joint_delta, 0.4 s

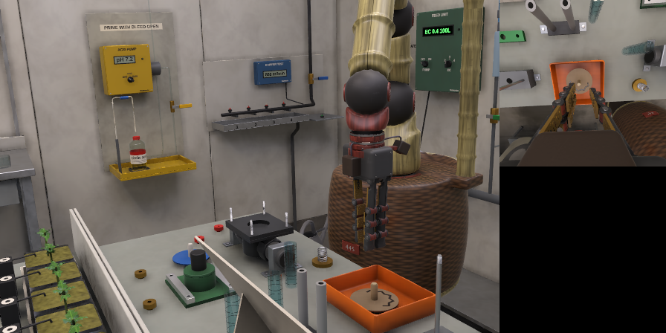R joints -32 5 34 101 0 39 44, 447 262 148, 0 0 -100, -21 -98 0, 30. Torso joints 270. Camera 1183 867 513, -59 -78 -23, -79 61 -5

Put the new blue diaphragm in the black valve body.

R637473495520499513364503
